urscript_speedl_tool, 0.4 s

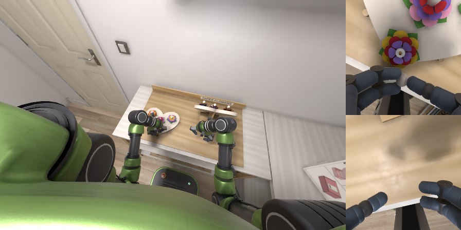R 172 700 264, 0 100 0, 90 0 -44, 42, tips 0 -30 130, 12 29 131, -12 29 131. L -103 733 302, 1 100 0, 98 -1 18, 6, tips 0 13 129, 12 -11 131, -12 -10 131. Base. Camera 811, 0 86 51, 100 0 0

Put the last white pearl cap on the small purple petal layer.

speedl(in_tool([0.000, 0.000, 0.000, 0.00, 0.00, 0.00]), a=5) # right
rq_move(171) # right
set_thumb([0.000, 0.000, 0.000]) # right
set_index([0.000, 0.000, 0.000]) # right
set_middle([0.000, 0.000, 0.000]) # right
speedl(in_tool([0.019, -0.003, 0.003, 0.00, 0.00, 0.00]), a=5) # left
rq_move(255) # left
set_thumb([0.000, 0.000, 0.000]) # left
set_index([0.000, 0.000, 0.000]) # left
set_middle([0.000, 0.000, 0.000]) # left
set_base([0.000, 0.000, 0.000])
